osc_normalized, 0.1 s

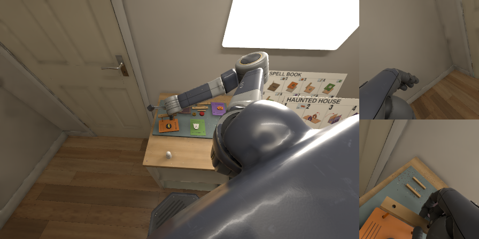R 475 -321 66, 2 0 -100, 80 -60 1, 7, tips 18 32 105, 18 63 108, 6 45 63, -11 43 56, -22 42 51. L 310 392 299, 35 -11 -93, -84 -48 -25, 96, tips 15 12 123, 21 -106 124, 4 -106 125, -13 -107 122, -28 -104 102. Base. Head -41 52. Camera 89 -50 627, 46 -41 -79, -66 -75 0

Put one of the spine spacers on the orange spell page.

[-0.005, -0.001, -0.004, -0.001, -0.008, -0.004, 1.00, 0.000, 0.000, 0.000, 0.000, 0.000, 0.000, 0.000, 0.000, 0.000, 0.000, 0.000, 0.000, 0.000, 0.000, 0.000, 0.000, 0.000, 0.000, 0.000, 0.000, 0.000, -1.00, 0.000, 0.000, 0.000, 0.000, 0.000, 0.000, 0.000, 0.000, 0.000, 0.000, 0.000, 0.000, 0.000, 0.000, 0.000, 0.000, 0.000, 0.000, 0.000, 0.000]
